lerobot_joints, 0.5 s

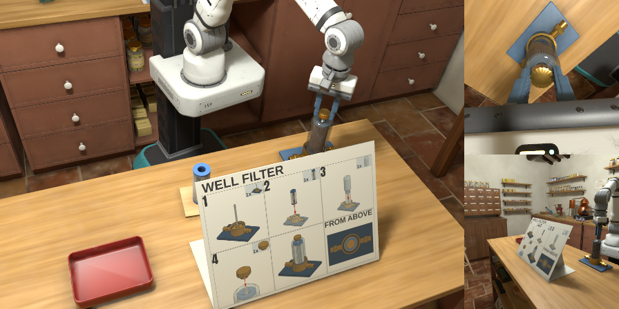R joints -8 21 92 0 67 -120, 591 71 182, 0 -1 -100, -79 -62 0, 31. Torso joints 383. Camera 1261 -674 956, -59 40 -70, 51 86 6
{"j1.pos": -7.8, "j2.pos": 21.0, "j3.pos": 91.5, "j4.pos": -0.4, "j5.pos": 67.3, "j6.pos": -120.1, "grip.pos": 28, "t1.pos": 383.1}

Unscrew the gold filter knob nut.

{"j1.pos": -8.0, "j2.pos": 21.2, "j3.pos": 91.0, "j4.pos": -0.7, "j5.pos": 67.9, "j6.pos": -167.3, "grip.pos": 42, "t1.pos": 383.2}
